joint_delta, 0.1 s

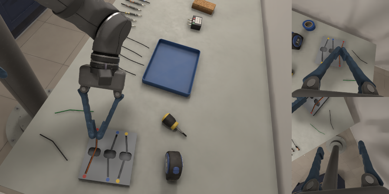R joints 101 -3 -93 80 135 -107 79, 473 136 229, 0 0 -100, 62 -79 0, 124. L joints 113 -10 138 116 101 83 20, 557 360 107, 63 -27 -73, -33 -94 6, 0. Camera 758 382 569, -50 23 -83, 26 96 10

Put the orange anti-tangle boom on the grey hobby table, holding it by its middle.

L457538541460523538376500
